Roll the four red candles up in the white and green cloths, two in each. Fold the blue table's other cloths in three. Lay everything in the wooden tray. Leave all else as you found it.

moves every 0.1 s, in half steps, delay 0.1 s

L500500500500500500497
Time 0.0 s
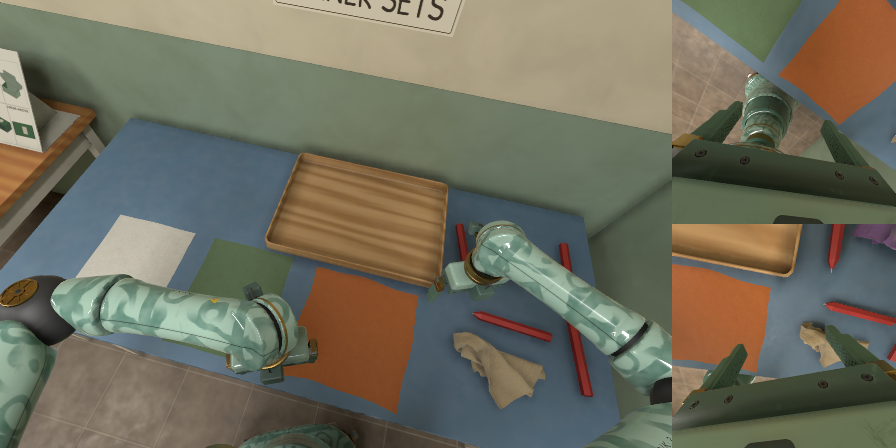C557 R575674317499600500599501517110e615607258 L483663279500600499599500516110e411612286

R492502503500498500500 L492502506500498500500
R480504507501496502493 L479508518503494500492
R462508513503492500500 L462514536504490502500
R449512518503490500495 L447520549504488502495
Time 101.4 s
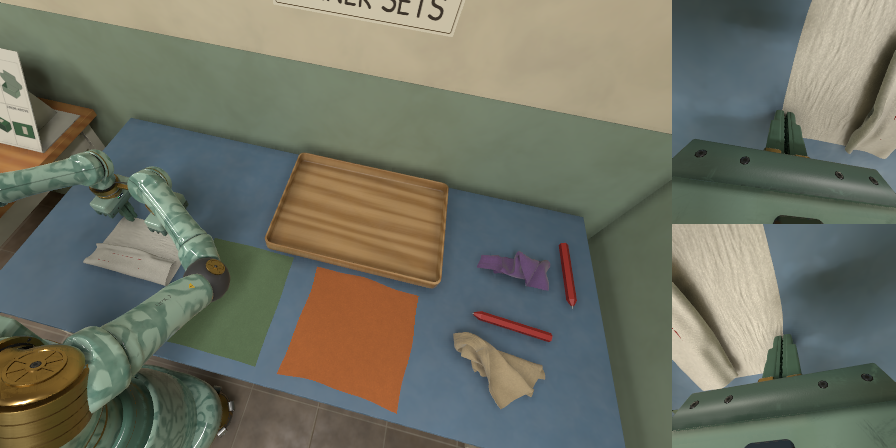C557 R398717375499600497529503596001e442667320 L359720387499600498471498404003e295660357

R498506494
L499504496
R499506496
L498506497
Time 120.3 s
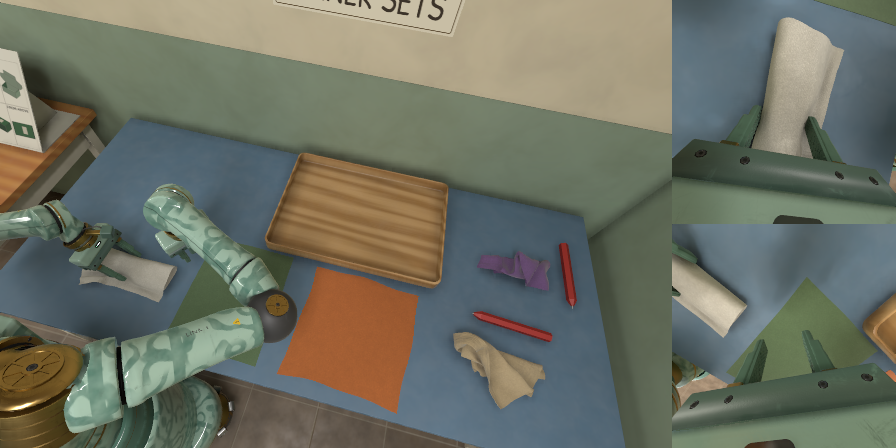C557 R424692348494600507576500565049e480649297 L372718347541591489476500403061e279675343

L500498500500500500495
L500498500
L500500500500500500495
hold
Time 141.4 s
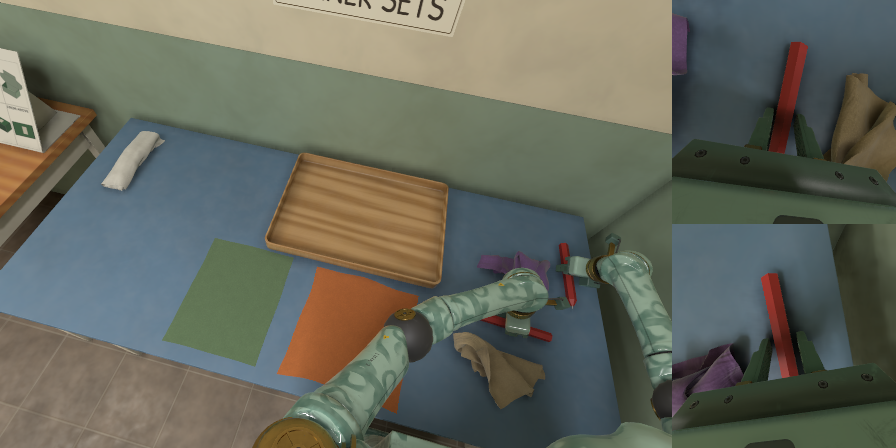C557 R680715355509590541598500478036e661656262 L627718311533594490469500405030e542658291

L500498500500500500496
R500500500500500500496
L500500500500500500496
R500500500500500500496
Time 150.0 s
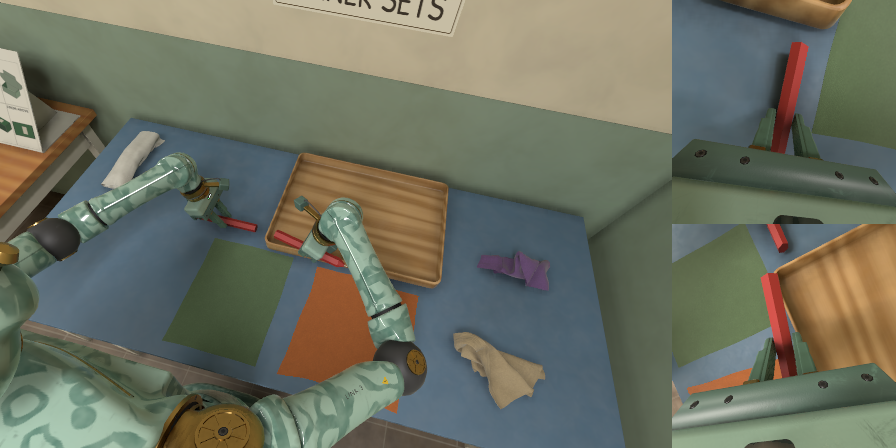C557 R489692353462591517540500592024e536654277 L430716383533594492477500403024e359664339

hold
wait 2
L500500500
L500502500
L500504500
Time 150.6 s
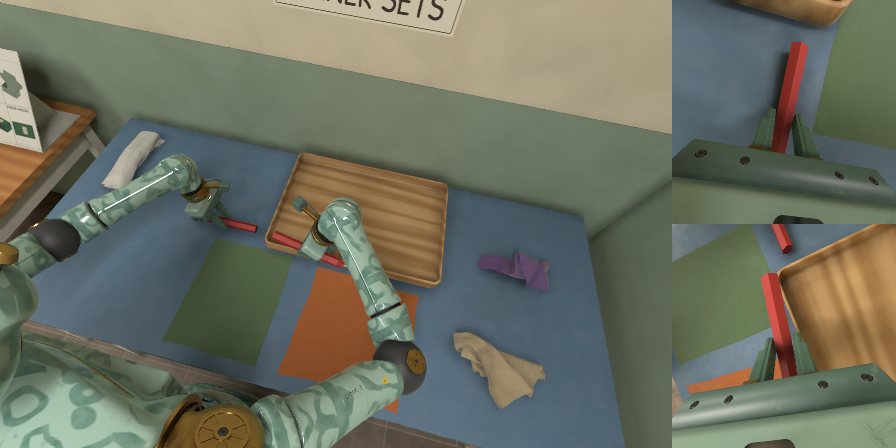C557 R489692353461591517540500592024e536654277 L430717383533594492477500403024e359664339

L499504498
L499504498
L500504500
L502504499
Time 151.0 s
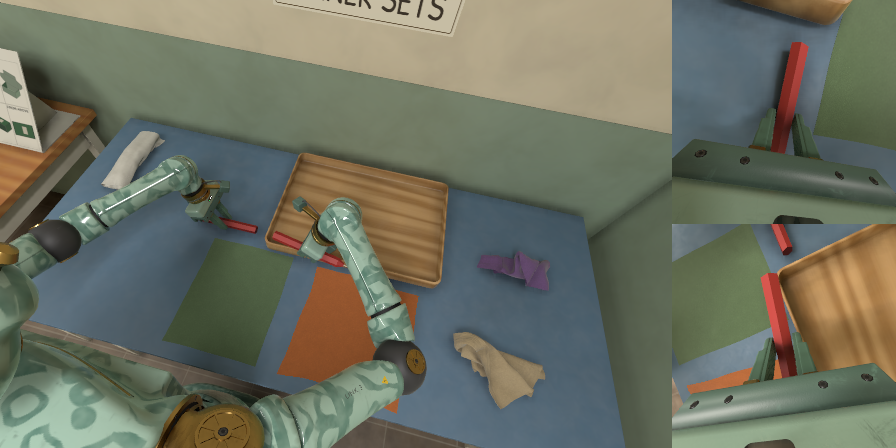C557 R489692353461591517540500592024e536654277 L430718383533594492477500403024e359664339

L502502499
L499504498
L499504498
L500498500
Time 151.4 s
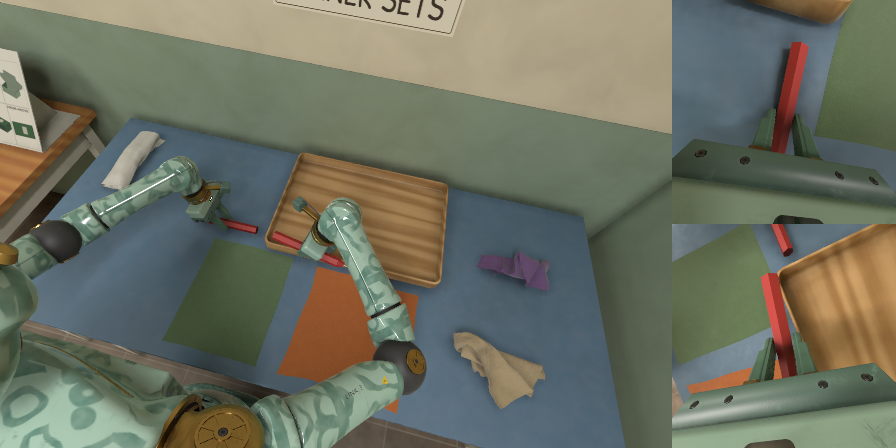C557 R489692353461591517540500592024e536654277 L430718383533594492477500403024e359664338

hold
hold
hold
L499498498
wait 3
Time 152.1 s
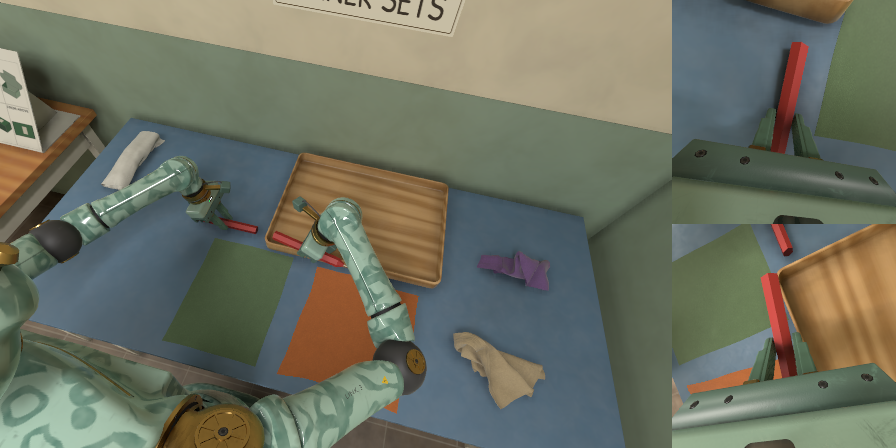C557 R489692353461591517540500592024e536654277 L430718384533594492477500403024e359664339

L499500498500498500518
hold
hold
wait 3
L497476500
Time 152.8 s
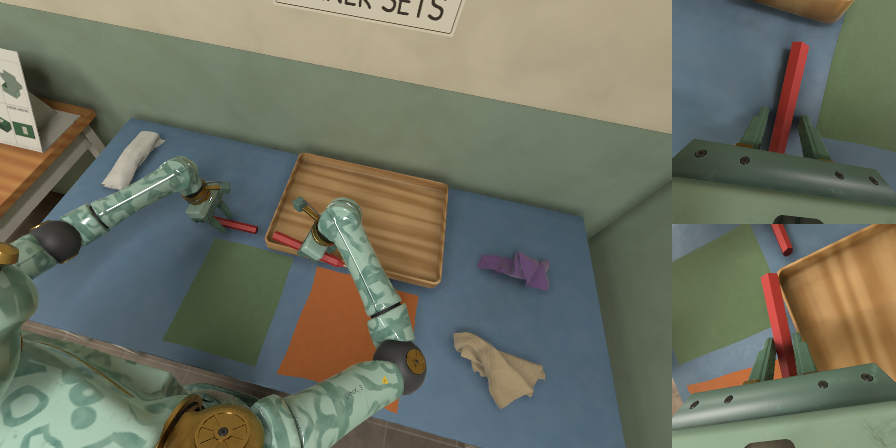C557 R489692353461591517540500592024e536654277 L430718383533594492477500403042e359664338

L493454500
L481442501502502503500
L468442501502502506496
L446450497501500512500
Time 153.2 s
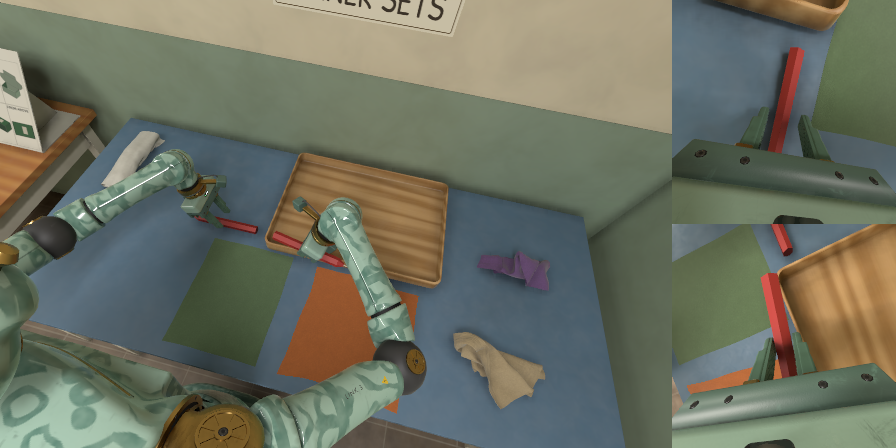C557 R489692353461591517540500592024e536654277 L427709384532595493477501403042e354661341

L424462491503500518497
L406470487504500519500
L397476481504500519497
L400484479503502520500
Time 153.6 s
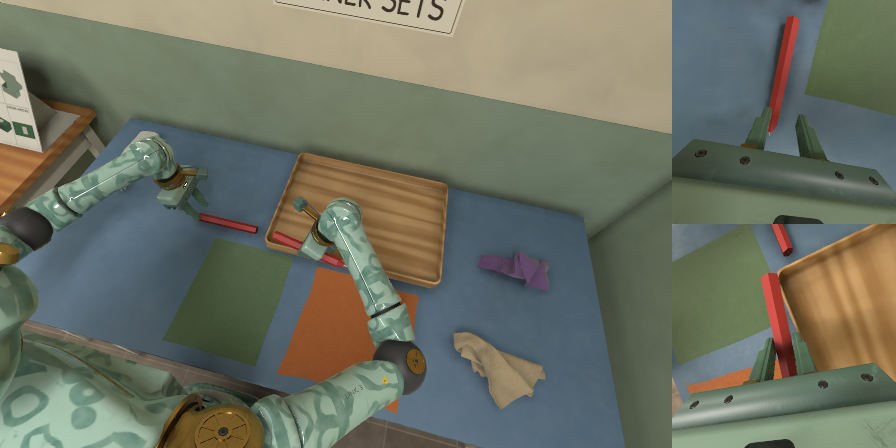C557 R489692353461591517540500592024e536654277 L410701383520598496477501403032e340656341

L405490478503502520500
L409494477503500518500
L411496476503500518496
L426498477501500514500
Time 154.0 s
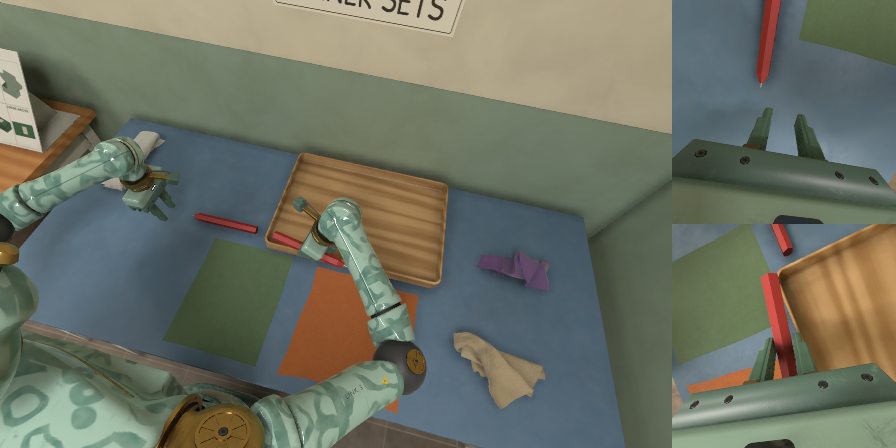C557 R489692353461591517540500592024e536654277 L390699378507600500477501403028e325652338

L447500482501500512500
L473502490
L490500497
hold
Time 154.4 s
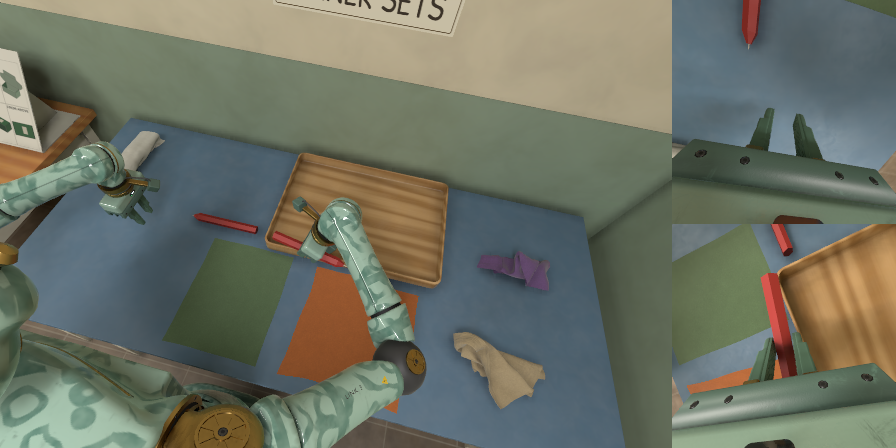C557 R489692353461591517540500592024e536654277 L381698376501600501476501403028e320651336

hold
R482498506500498500500
R461498514500496500500
R437502522500494500500 L499500498
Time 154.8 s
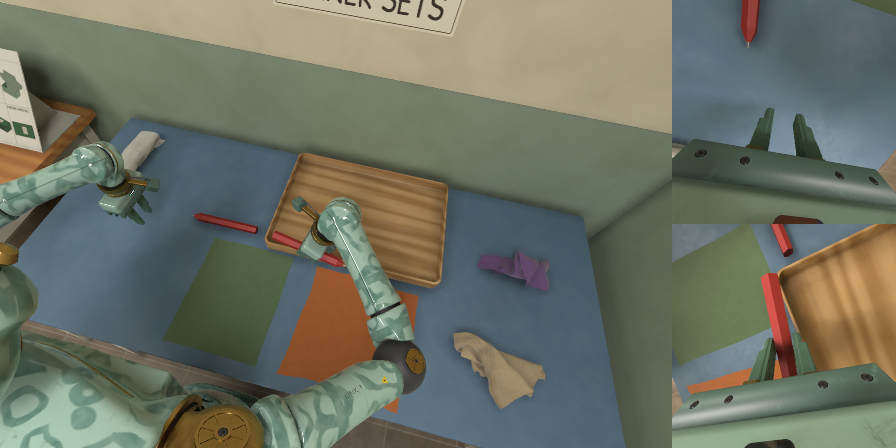C557 R487692354461591516539500592024e534655280 L381698376501600501476501403028e320651336

R423504527500492500500
R415506530500490500500
R414508528500490500500
R414510528503490500500
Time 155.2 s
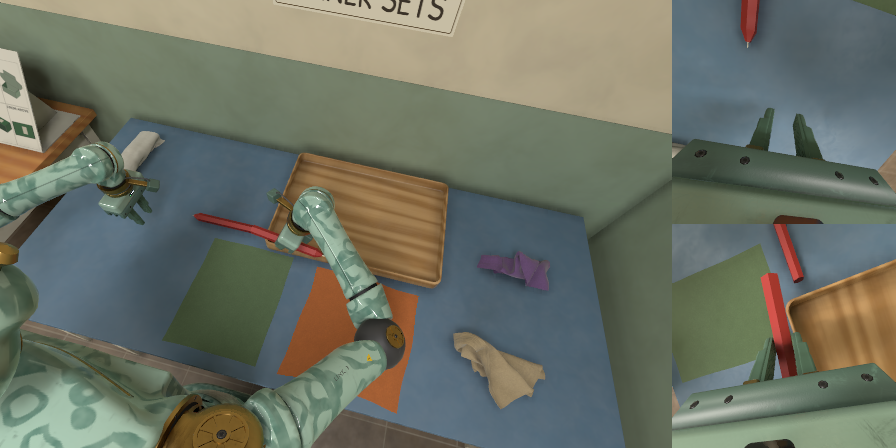C557 R471693360460591513533501594024e524657292 L381699375500600501476501403028e320651336

R416512527503490500500
R417514526500490500500
R417514526500492500500
R415516526503494500500
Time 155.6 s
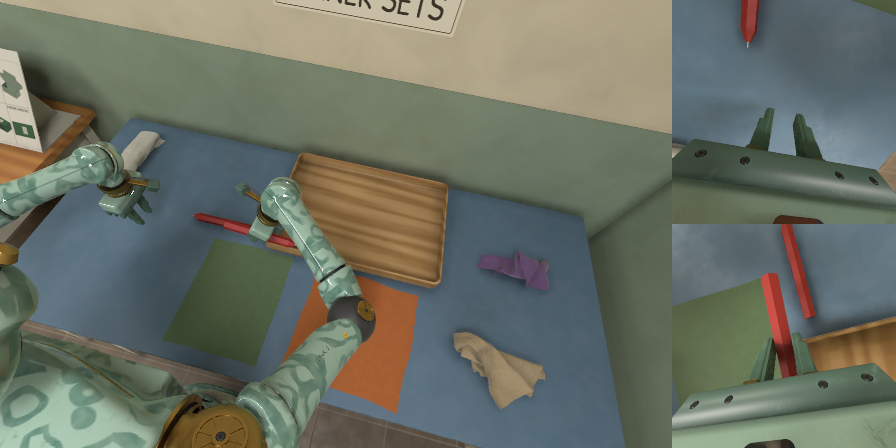C557 R453696366459591510526501597024e511659302 L381699376500600501476501403028e320651336

R413518524503496500500
R410520526500498500500
R413526527
R428536520
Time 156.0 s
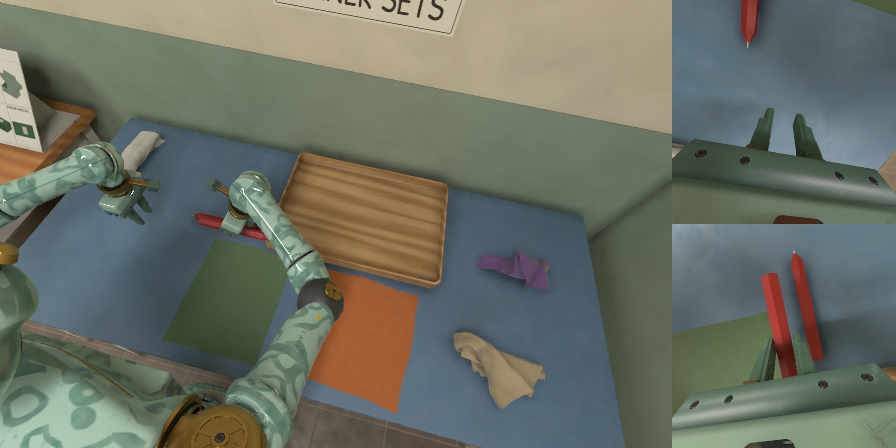C557 R434701373459591509523501597024e494660309 L381699375500600501476501403028e320651336

R452546513
R476550508
R492548503
R499530498
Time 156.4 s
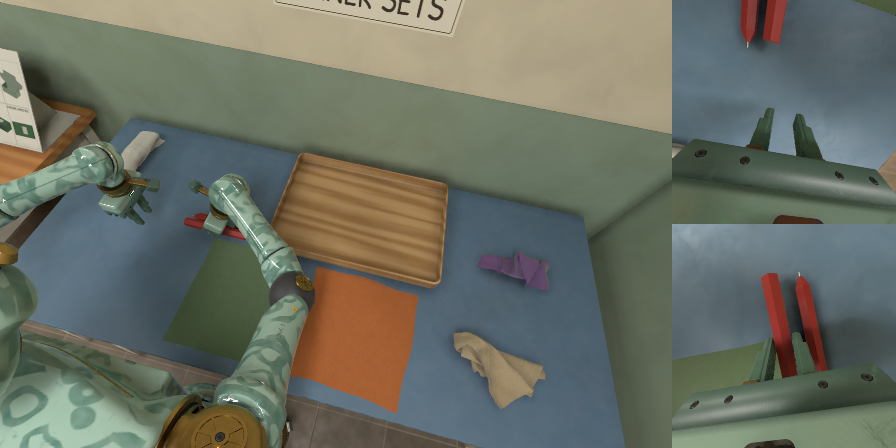C557 R425711376459591510523500597024e486663310 L381699376501600501476501403028e320651336

hold
hold
R500498500500498500500
hold
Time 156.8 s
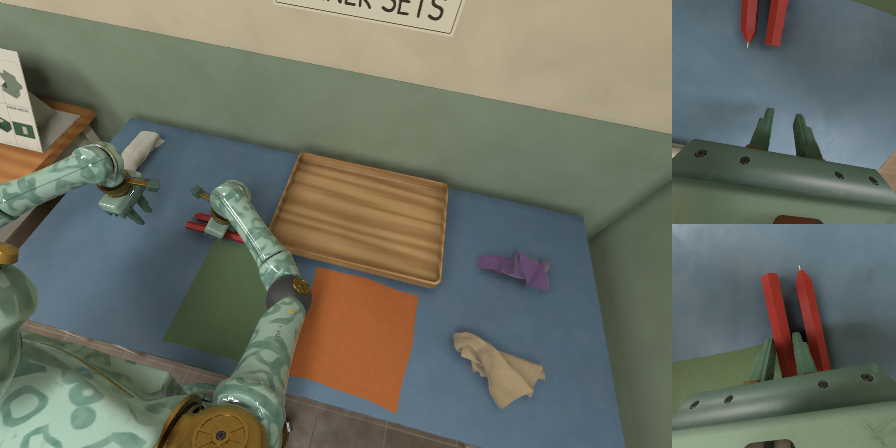C557 R425713376459591510523500597024e486663309 L381699375501600501476501403028e320651336

hold
hold
R502502499
R502504499
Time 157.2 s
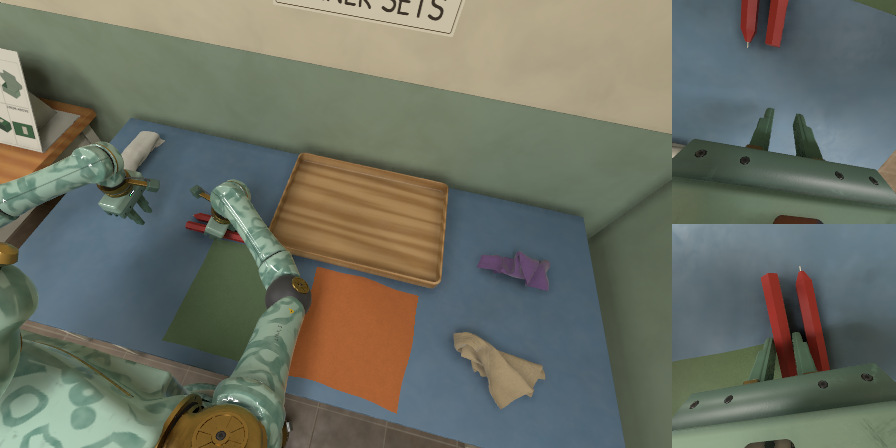C557 R425713376459591510522500597024e485663310 L381699376501600501476501403028e320651336

R499504498
R499504498
R499504498
R500504500
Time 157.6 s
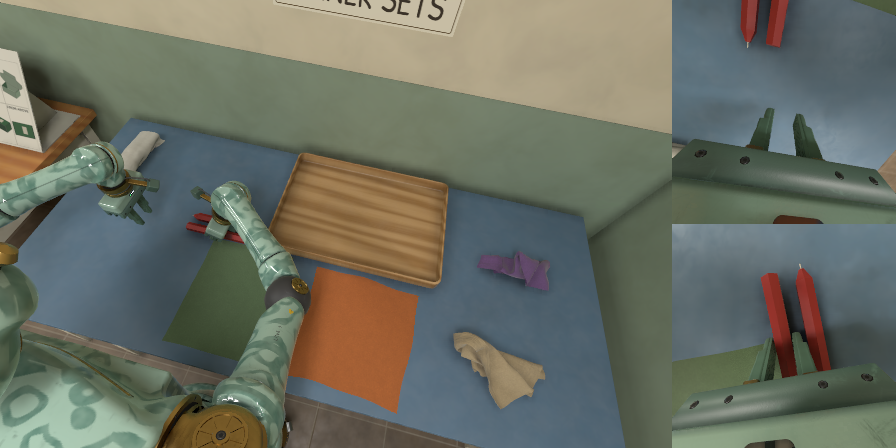C557 R425715376459591510523500597024e485664309 L381699376501600501476501403028e320651336

R500502500
R500502497
R500504497
R500504500
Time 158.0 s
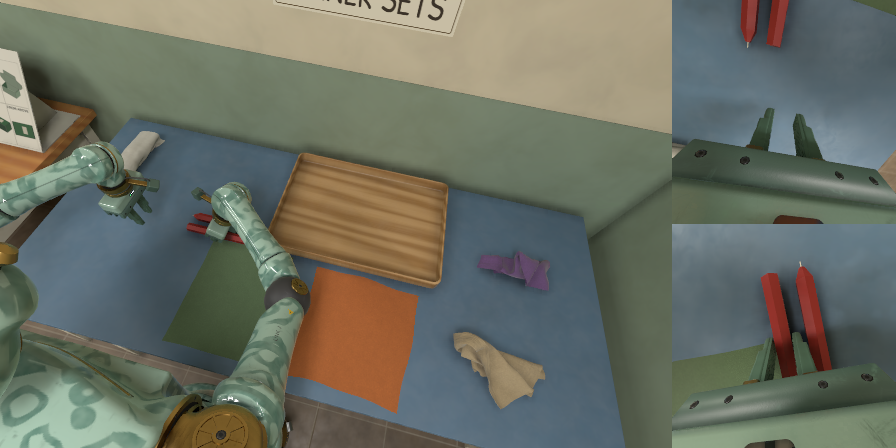C557 R425716376459591510523500597024e485664309 L381699376501600501476501403028e320651336

R500504500
R500498500
hold
hold
hold
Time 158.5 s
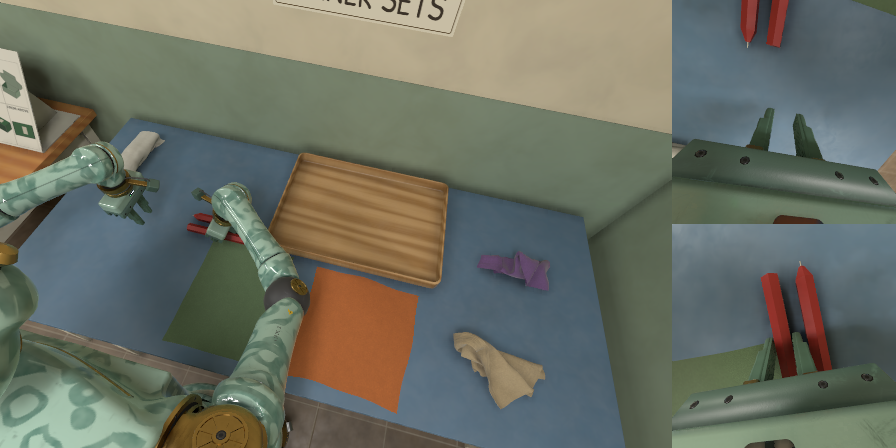C557 R425716376459591510523500597024e485664309 L381699375501600500476501403028e320651336

hold
hold
R499500498500500500490
hold
R502500499500500500510
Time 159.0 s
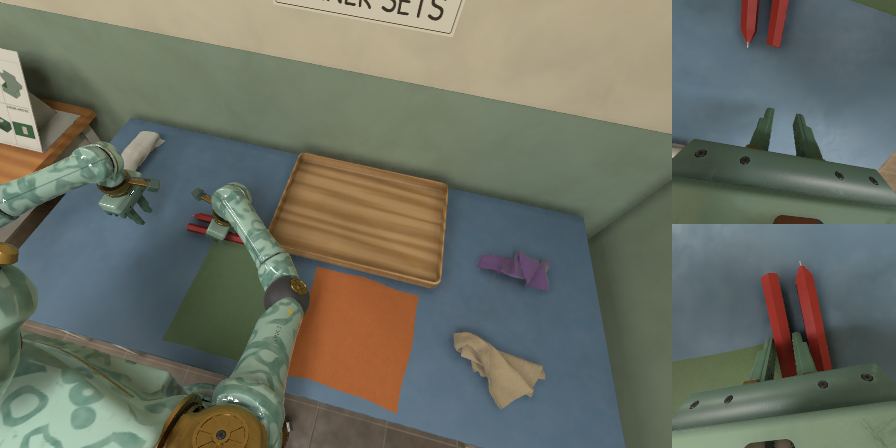C557 R425716376459591510523500597024e485664309 L381699375501600501476501403028e320651336

R502500499500500500506
hold
hold
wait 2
R504482499 L502498499
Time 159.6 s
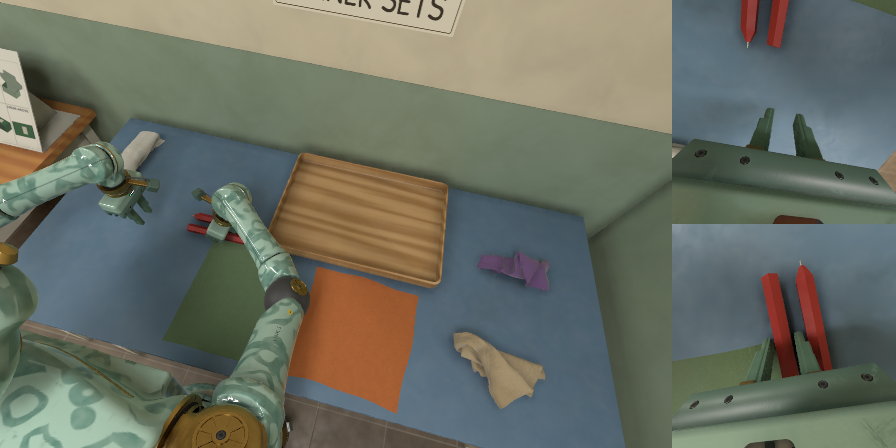C557 R425716376459591509523500597030e485664309 L381699375501600501476501403028e320651336

R510466497 L503498498
R519454496500500497500 L509498496
R532454489500502493500 L515500494498498501500
R542460476498502487500 L530502490
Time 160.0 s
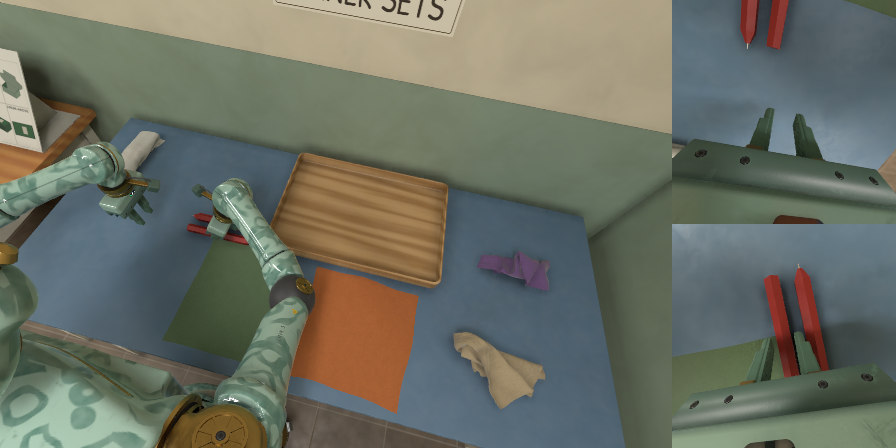C557 R428709375460591510523500597030e490661310 L382699375501600500476500403028e321651337

R553470464496500481500 L545506487
R560476453493500478500 L554510483
R564482448493500478500 L562514479
R563490451493500478500 L566514479
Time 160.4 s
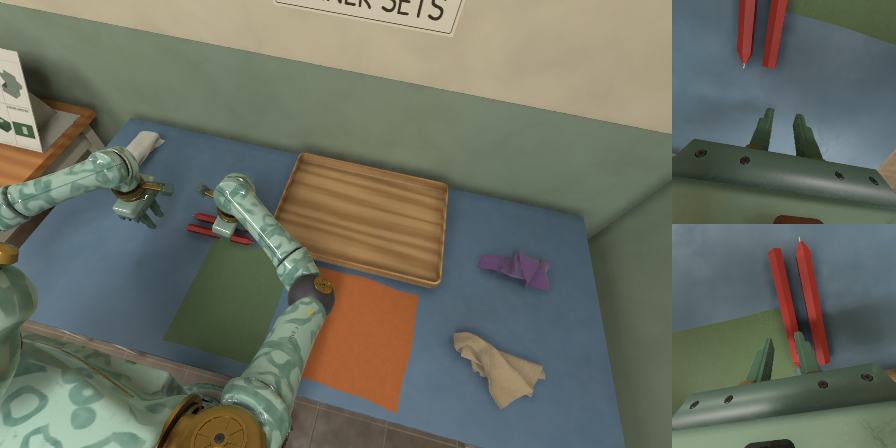C557 R439703367474596507524499597030e501658308 L392700372500600500477500403028e329652340

R562494459495500479500 L569512479
R564500468495500484500 L572510480
R566504471495500486500 L576510479
R565506474495500486500 L579508479e568514507
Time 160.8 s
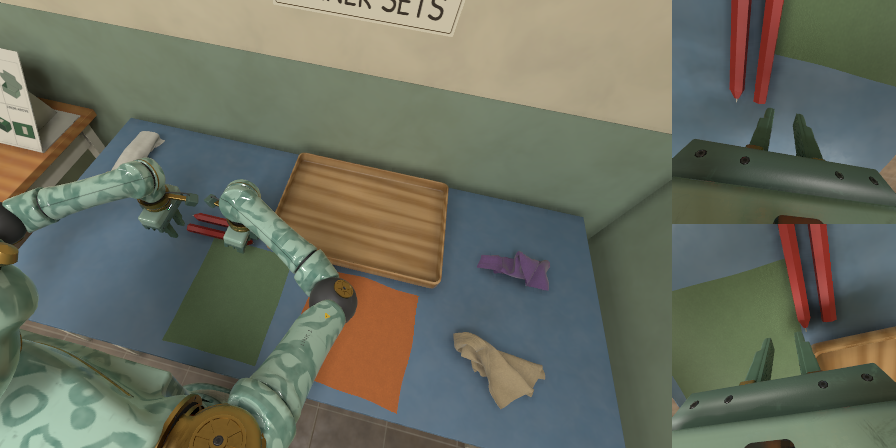C557 R453702358487599504524499597030e511655304 L407703368500600500477500403028e342654343

R561508478496498488500 L578510478
R553510481496498488500 L569512479
R544514482496500488500 L560516483
R533524488497500490500 L543528488
